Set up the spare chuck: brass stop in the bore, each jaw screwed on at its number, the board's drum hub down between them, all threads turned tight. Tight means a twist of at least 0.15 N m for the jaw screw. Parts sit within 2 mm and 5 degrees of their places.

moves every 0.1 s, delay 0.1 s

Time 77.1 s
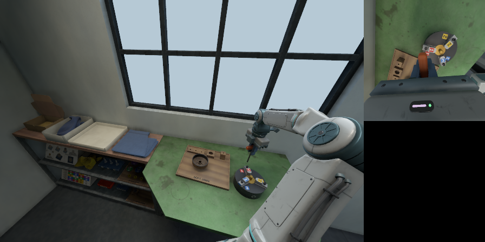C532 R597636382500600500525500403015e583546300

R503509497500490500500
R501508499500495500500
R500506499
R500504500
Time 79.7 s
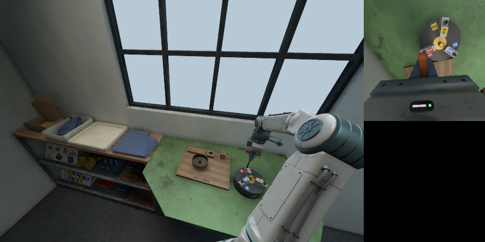C532 R598645380499600500447500415015e579545304

R500499500500562500500
R500499500500561500500e487496507
R500499500500561500500
R500499500500562500500
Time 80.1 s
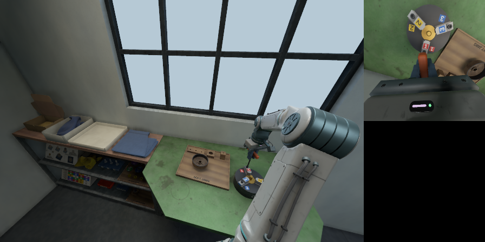C532 R598645380500600500401500488015e572543307

R500499500500562500500
R500499500500562500500
R500499500500561500500
R500499500500561500500
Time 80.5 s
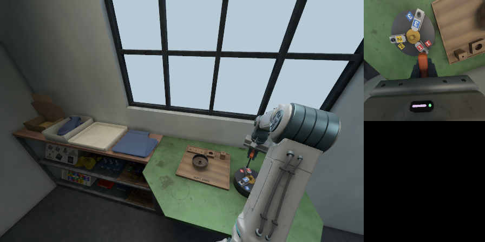C532 R598645380500600500428500569015e566542311

R500500500500562500500e489500506
R500500500500562500500
R500500500501561500500
R500500500501561500500
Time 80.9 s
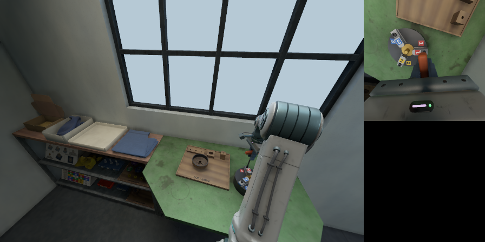C532 R598644381500600500508500600015e561542314

R500500500501562500500
R500500500500562500500
R500500500500561500500
R500500500501561500500e489501506
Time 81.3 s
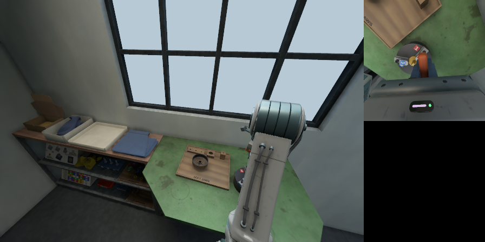C532 R598645380500600500582500557015e555542317

R500500500501558500500
R500500500500537500500
R500499500500515500500
hold
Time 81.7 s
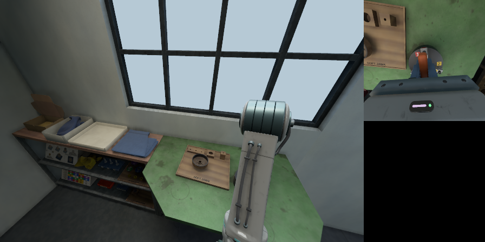C532 R598645380500600500599500486015e551542320

R500499500
R500499500500499500500
R499496500500496500500
R499493499500489500500
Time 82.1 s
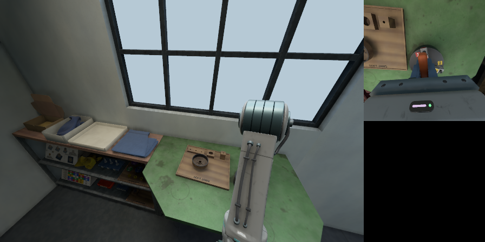C532 R598644380500600500599500484015e551542320

R499494499500470500500
R500498500500451500500
R501500500500441500500
R501500500500440500500
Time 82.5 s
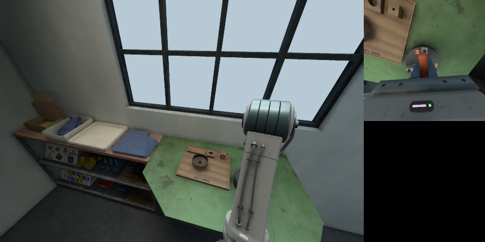C532 R598643380500600500597500524015e552541318

R500499500500440500500
R500500500500439500500e515499492
R500500500500439500500
R500500500500439499500
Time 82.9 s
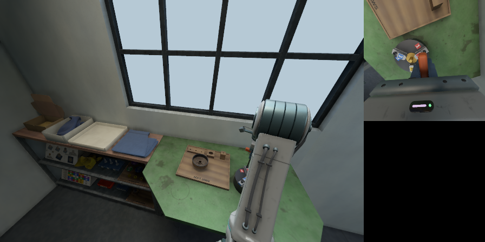C532 R598643380500600500545500590015e558541314

R499500500500439499500
R499500500499439499500
R501500500499439500500e515502492
R501500500500439500500
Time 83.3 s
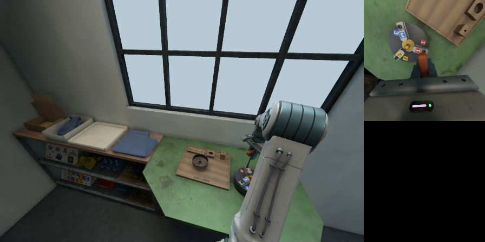C532 R598643380500600500460500592015e563541312

R500500499500439500500
R499500499500439500500
R500500500499439500500
R501500500500439499500e516504492
